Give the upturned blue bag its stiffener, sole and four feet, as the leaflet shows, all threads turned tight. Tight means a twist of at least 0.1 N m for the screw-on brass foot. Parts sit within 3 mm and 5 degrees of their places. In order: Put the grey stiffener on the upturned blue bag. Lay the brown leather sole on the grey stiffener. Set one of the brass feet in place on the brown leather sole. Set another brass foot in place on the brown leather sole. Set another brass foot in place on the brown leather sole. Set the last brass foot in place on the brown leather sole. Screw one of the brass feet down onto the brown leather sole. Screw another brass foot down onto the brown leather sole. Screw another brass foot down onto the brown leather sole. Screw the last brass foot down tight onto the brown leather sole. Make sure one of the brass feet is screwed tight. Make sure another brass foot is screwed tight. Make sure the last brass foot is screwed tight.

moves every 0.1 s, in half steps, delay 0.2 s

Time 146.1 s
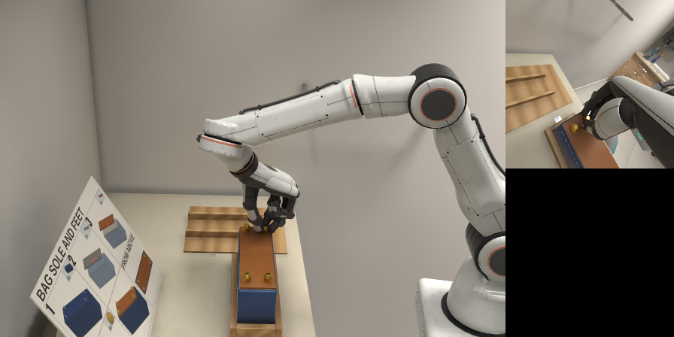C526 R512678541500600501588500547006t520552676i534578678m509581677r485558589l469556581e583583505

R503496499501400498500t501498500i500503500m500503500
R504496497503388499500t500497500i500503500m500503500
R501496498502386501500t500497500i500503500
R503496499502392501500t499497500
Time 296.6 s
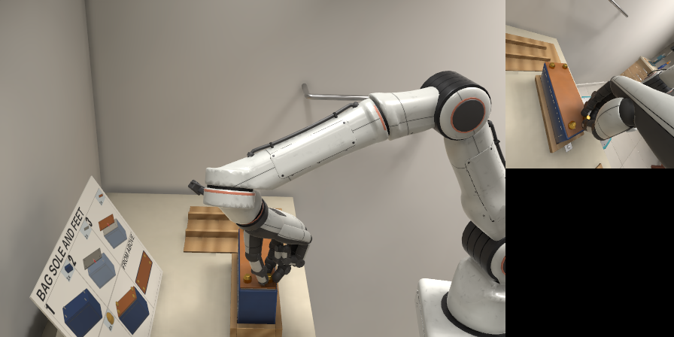C526 R513678494500600501576500565005t520553676i534578678m508580677r486558583l470558575e587581489

R505496498502388501500t500498500i500502500m500502500
R505496498502384501500t500498500i500502500m500503500
R504496500502386501500t500498499i500502499
R504496500501390503500t501499500i499500500m501502501r500499503l500499503
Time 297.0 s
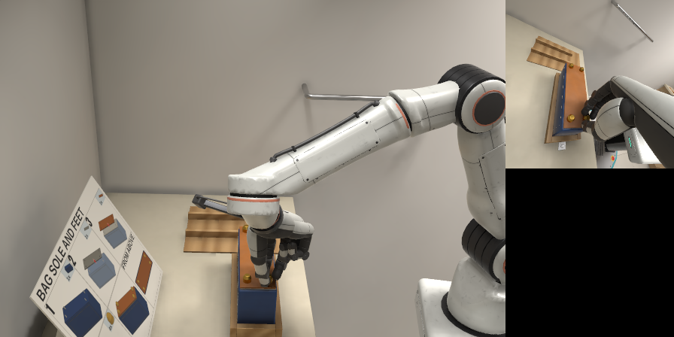C526 R513678494501600500545500589009t520551676i535581678m508582677r486558586l470558577e598576489

R504496500501394503500t501503501i499496500m501498501r500499508l500498507
R505496503499398502500t501502501i499497501
R505498503499414502500t501503500i500498500m500496500
R503500502501452503500m500499500
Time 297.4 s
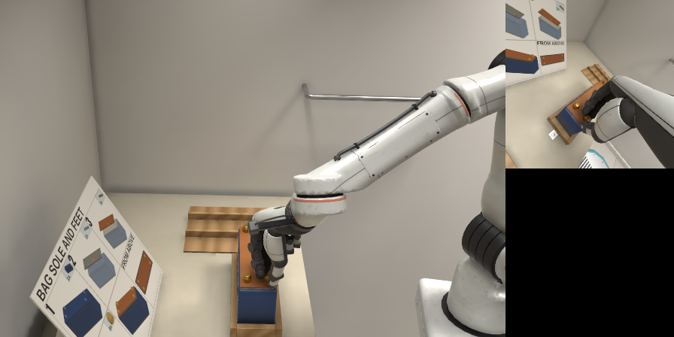C526 R513678493501600500454500589013t521549676i534582678m509585678r486557589l470557580e621570496

R502504501501498503500t501511497i499493498m500496498r500501498l500500498
R500504500499548502500t502521493i497488496m499492496r500500496l501500496
R497504501497584501500t503527490i497485494m499489494r500500496
R497504501499602502500t503525491m499489495r500500496l501501496
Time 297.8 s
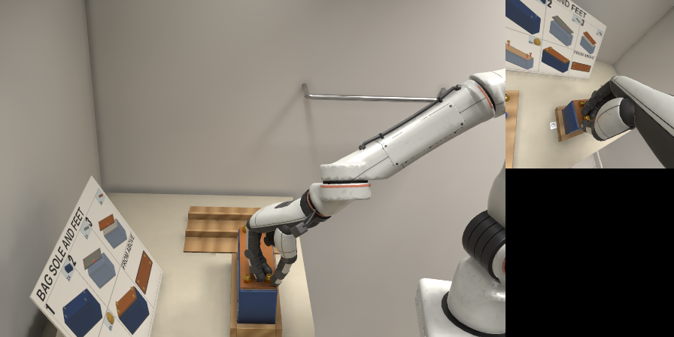C526 R514678494501600501423500564010t521551676i534581678m509582678r486557594l470556584e632569499

R497504501500608500500r500500496l501501496
R499504502499612497500r500500496
R498506503499616497500t505524491i497489496m500488495r500501496l500501497
R500506504499618497500r500501496l500501497
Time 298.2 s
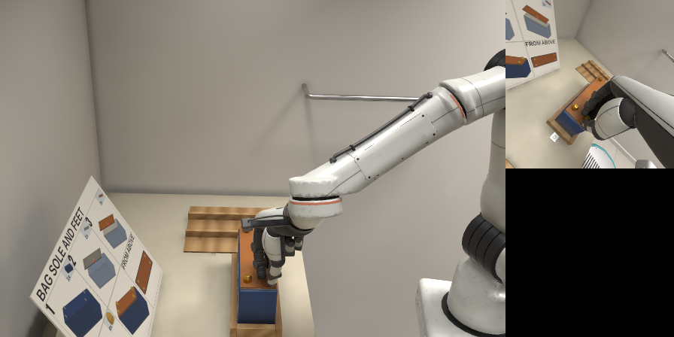C526 R513678493499600500474500597004t520554676i534578677m508581677r486557589l470556580e613571493

R500506504498620499500t505523491m500489495
R501506503498588499500t502511496i498495498m499494497r500500499l501500500
R503502504497542498500t500499500i500500499m499500500r500499502l500499502
R503500502498480499500i500501500m500501500
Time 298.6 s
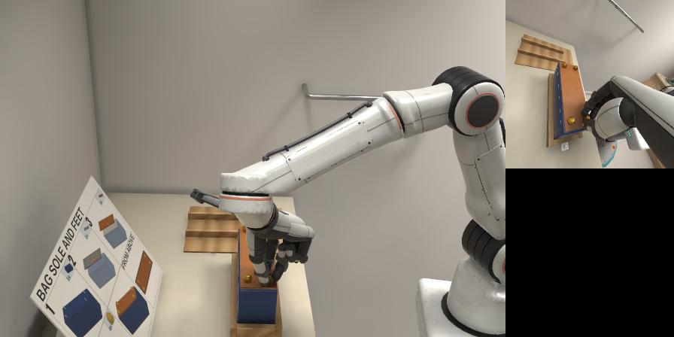C526 R513678493499600501565500576004t520554676i534577677m509582677r486558583l470558575e590579488

R504498500500424500500t500499500i500502500m500502500
R505496498501392498500t500499500i500502500m500503500
R504496500501384498500t499498500i500502500m500503500l501500500
R503496499502384501500i500502500
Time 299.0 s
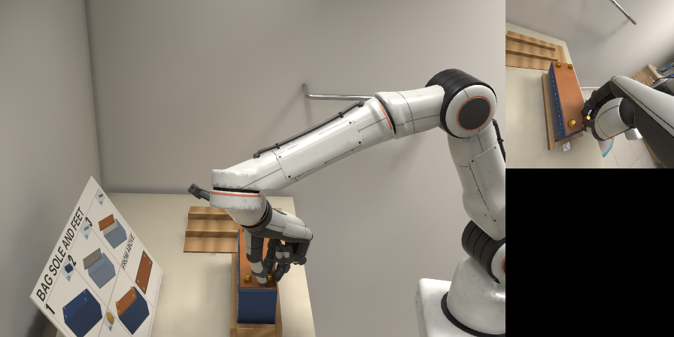C526 R513678494500600500558500582008t520552676i534580677m508583677r487557585l470557577e592578488

R504496500501390503500t500498500i500501500m501500500
R506496501501394503500t502499501i499497501m501496501r499500509l500499508
R505496503501400503500
R503498502501408503500i499496500m500495500
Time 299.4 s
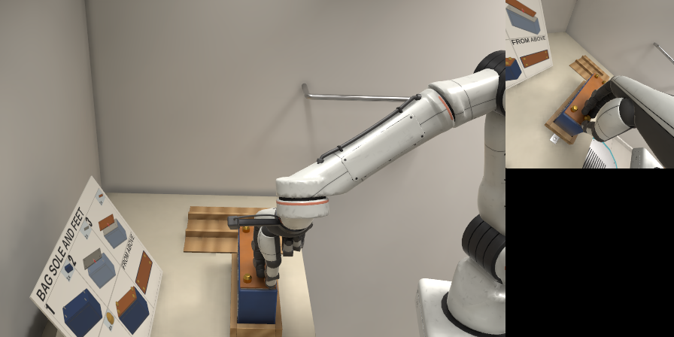C526 R513678493501600500475500597013t519549676i534582677m509586677r487557585l470557577e615571493

R503500502499444502500t501506499i499498499m500498499r500501501l500500501
R503504502499488502500t501516495i498493497m499495497r500501497l501500497
R500504500499540502500t502525491i497489495m499490494r500500496
R500504500499578502500t502525490i497487494m499489494r500500496l501501496
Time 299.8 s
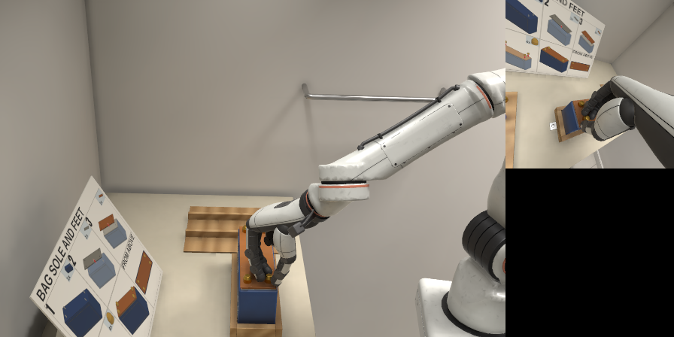C526 R514678494501600500423500564010t522549677i534580679m509582678r486557594l469556585e632569499

R497504501499600502500t503524491i497486495m499488495r500500496l501501496
R497504501500606500500r500500496
R498504503498610499500r500501496l501501497
R498504503498618499500r500501496l500501497
